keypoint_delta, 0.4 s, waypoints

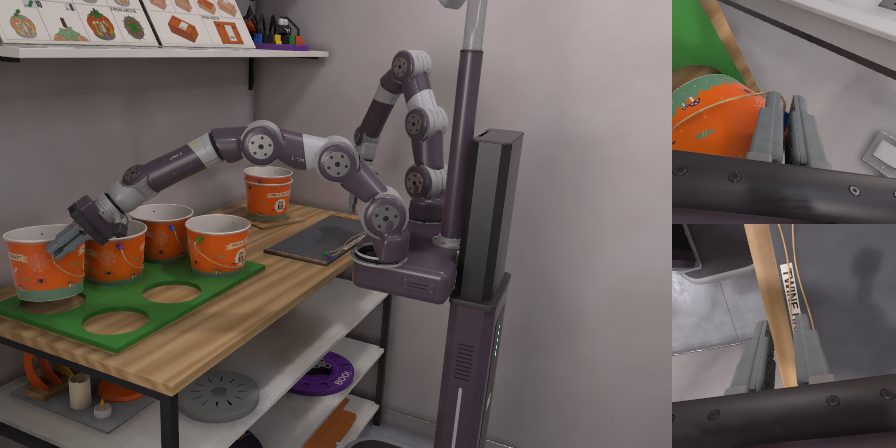R 93 504 1849, -7 98 -16, -90 1 44, 22. L -560 456 1221, -72 61 -34, -50 -79 -36, 10. Base. Camera 628, 2 29 96, 100 -6 0

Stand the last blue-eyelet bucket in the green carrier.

R500500500 L502506503505508503495492496 B500500500
